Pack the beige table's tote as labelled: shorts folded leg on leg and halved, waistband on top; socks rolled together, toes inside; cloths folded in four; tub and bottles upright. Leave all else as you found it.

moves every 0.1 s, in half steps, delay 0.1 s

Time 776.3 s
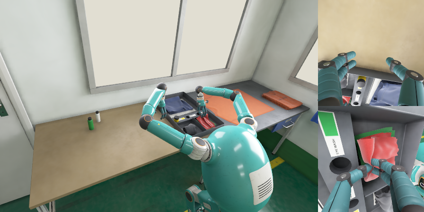C533 R614717555521590462543457421000t500495643i512506644m488506645e673664559 L515693516499600501436499577070t500544646i512457646m488457647e494658448

R494496509505500504500
R496496508504500502500
R496498505504500502500
R498498504
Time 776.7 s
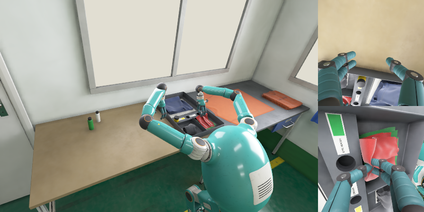C533 R612716557519592465544460419000t500495643i512506644m488506645e673663558 L515693516499600501436499577070t500544646i512457646m488457647e494658448

R500500503
hold
hold
R500500500
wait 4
R500502497
R502504496499498498500
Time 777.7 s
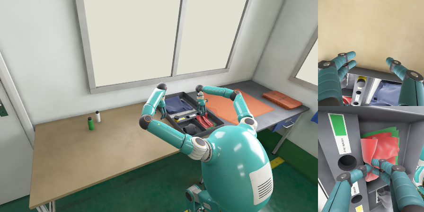C533 R612716557519592466544461419000t500495643i512506644m488506645e673663558 L515693516499600501436499577070t500544646i512457646m488457647e494658448

R504504495498500497500
R504506492496500498500
R506506491496500498500e502494499
R506506491e504496499
